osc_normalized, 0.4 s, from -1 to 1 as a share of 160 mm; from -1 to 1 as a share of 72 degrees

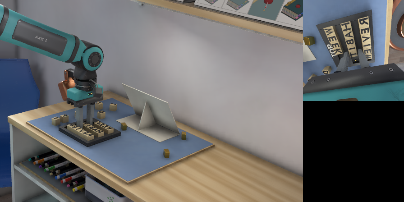R 585 -43 819, -1 -1 -100, -100 3 1, 29. Camera -392 -1174 1490, 70 61 -36, 68 -73 7

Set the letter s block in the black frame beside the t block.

[-0.064, 0.158, 0.142, 0.000, 0.001, 0.032, 0.48]
